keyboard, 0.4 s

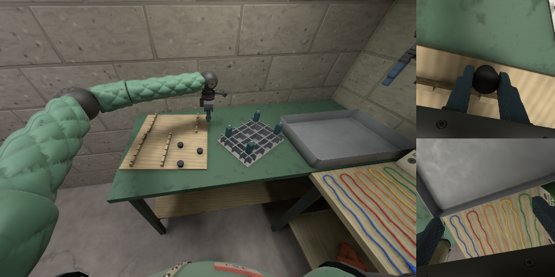R 692 205 501, 0 100 0, 100 0 3, 110. L 0 471 660, 0 100 0, 1 0 -100, 29. Base. Head -2 43. Camera 555, 0 69 72, 100 0 0

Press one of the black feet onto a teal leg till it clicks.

L> d68 r26 s17 e2 x10
